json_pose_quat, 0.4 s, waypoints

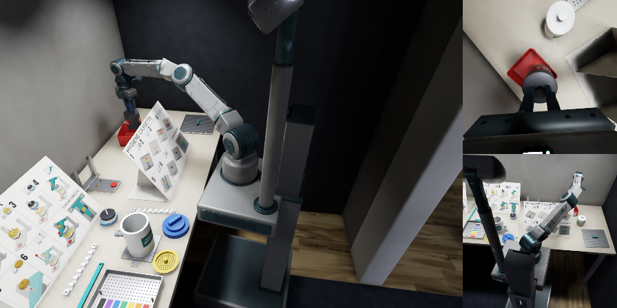R 712 -236 199, 0 0 -100, -95 31 0, 21. Base. Camera -132 837 879, 21 -77 -61, -96 -28 1
{"arm": {"position": [0.712, -0.236, 0.199], "rotation": [0.001, 0.589, -0.808, -0.001], "gripper": 0.021}, "base": [0.000, 0.000, 0.000]}

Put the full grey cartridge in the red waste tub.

{"arm": {"position": [0.715, -0.234, 0.173], "rotation": [0.000, 0.576, -0.817, 0.000], "gripper": 0.000}, "base": [0.000, 0.000, 0.001]}
